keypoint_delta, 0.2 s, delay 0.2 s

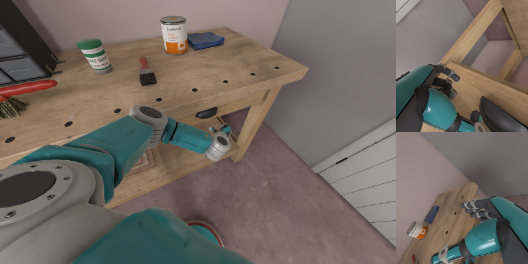R 290 44 90, -65 -7 75, 70 31 64, 63, tips 10 -8 81, 14 69 82, 3 70 83, -8 70 80, -19 69 68. L 81 410 346, -31 29 90, -92 -33 -21, 30, tips 10 -3 73, 10 -58 73, 4 -29 49, -6 -26 44, -14 -26 39. Camera 1247, 0 79 62, 100 0 0

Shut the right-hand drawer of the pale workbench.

done
